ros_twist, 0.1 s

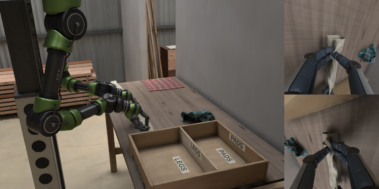R 398 -118 57, 51 -3 -86, -86 3 -51, 0, tips 0 -6 147, 12 6 148, -12 6 148. L 391 67 61, 49 1 -87, 87 -1 49, 0, tips 0 7 147, 12 -5 148, -12 -4 148. Base. Camera 96 -1283 685, 23 91 -35, 96 -26 -4

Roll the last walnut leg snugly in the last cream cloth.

right_twist: {linear: {x: -0.005, y: -0.001, z: -0.006}, angular: {x: 0.00, y: -0.08, z: -0.01}}
right_gripper: {position: 0.000}
right_thumb: {thumb_x: 0.000, thumb_y: 0.000, thumb_z: 0.000}
right_index: {index_x: 0.000, index_y: 0.000, index_z: 0.000}
right_middle: {middle_x: 0.000, middle_y: 0.000, middle_z: 0.000}
left_twist: {linear: {x: -0.005, y: 0.000, z: -0.014}, angular: {x: -0.01, y: -0.05, z: 0.00}}
left_gripper: {position: 0.000}
left_thumb: {thumb_x: 0.000, thumb_y: 0.000, thumb_z: 0.000}
left_index: {index_x: 0.000, index_y: 0.000, index_z: 0.000}
left_middle: {middle_x: 0.000, middle_y: 0.000, middle_z: 0.000}
cmd_vel: {linear: {x: 0.000, y: 0.000}, angular: {z: 0.00}}
